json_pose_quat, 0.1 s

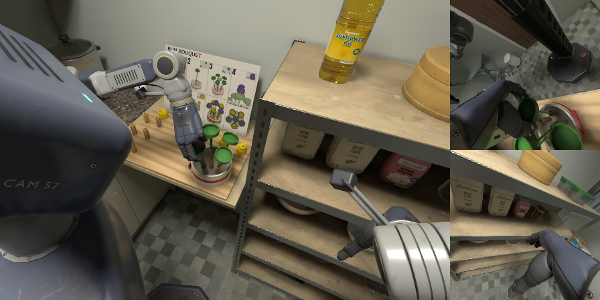R 422 -241 285, 9 14 -99, 98 -18 7, 96, tips 15 -12 123, 21 106 124, 4 106 125, -13 107 122, -28 104 102. L 359 210 206, 38 -4 -92, 61 76 22, 50, tips 15 -14 125, 24 -79 125, 6 -79 125, -10 -42 56, -22 -41 51. Base. Camera 97 -196 699, 47 50 -72, 75 -66 3
{"right": {"position": [0.422, -0.241, 0.285], "rotation": [0.026, -0.763, -0.640, -0.082], "gripper": 0.096, "thumb": [0.015, -0.012, 0.123], "index": [0.021, 0.106, 0.124], "middle": [0.004, 0.106, 0.125], "ring": [-0.013, 0.107, 0.122], "little": [-0.028, 0.104, 0.102]}, "left": {"position": [0.359, 0.210, 0.206], "rotation": [0.190, 0.340, 0.920, 0.050], "gripper": 0.050, "thumb": [0.015, -0.014, 0.125], "index": [0.024, -0.079, 0.125], "middle": [0.006, -0.079, 0.125], "ring": [-0.010, -0.042, 0.056], "little": [-0.022, -0.041, 0.051]}, "base": [0.000, 0.000, 0.000]}

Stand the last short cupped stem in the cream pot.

{"left": {"position": [0.364, 0.212, 0.190], "gripper": 0.035, "thumb": [0.016, -0.025, 0.123], "index": [0.023, -0.073, 0.125], "middle": [0.006, -0.073, 0.124], "ring": [-0.011, -0.042, 0.056], "little": [-0.021, -0.040, 0.052]}}
